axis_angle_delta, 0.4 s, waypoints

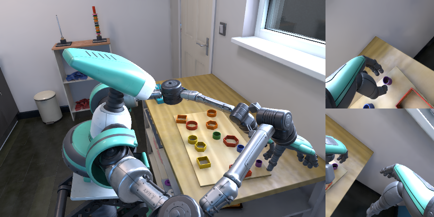R 591 -350 193, 0 0 -100, 100 -1 0, 96, tips 15 -12 123, 21 106 124, 4 106 125, -13 107 122, -28 104 102. L 645 -178 62, -2 -1 -100, -96 27 1, 33, tips 15 -23 125, 24 -71 125, 6 -71 125, -10 -40 66, -22 -39 60. Base. Camera 115 -746 696, 20 84 -50, 97 -25 -5

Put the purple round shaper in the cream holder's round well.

right position: 0.0 0.0 0.1; rotation: 0.32 -0.93 0.18 0.1
left position: 0.1 -0.6 -0.4; rotation: -0.30 -0.95 -0.03 0.5; gripper: 3.4; index: 0.0 0.1 0.0; middle: 0.0 -0.1 0.0; ring: 0.0 0.0 0.0; little: 0.0 0.0 0.0
base: 0.0 0.0 0.0
